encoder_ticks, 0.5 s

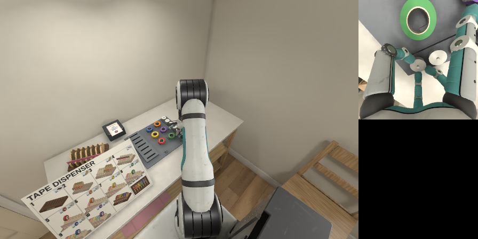R joints 39 45 92 0 42 43, 508 -368 809, -1 0 -100, 15 -99 0, 31, tips 0 -25 133, 108 -35 133, 14 19 133, -13 19 133, -111 -36 131. Torso joints 647. Base. Camera 4 129 1599, 54 -50 -68, -67 -74 0
2495,2564,3098,2044,2531,2533,31,0,-25,133,108,-35,133,14,19,133,-13,19,133,-111,-36,131,647,0,0,2048

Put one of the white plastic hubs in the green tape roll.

2495,2560,3099,2044,2535,2533,14,0,-20,131,107,-35,134,13,17,131,-12,17,131,-108,-35,134,647,0,0,2048
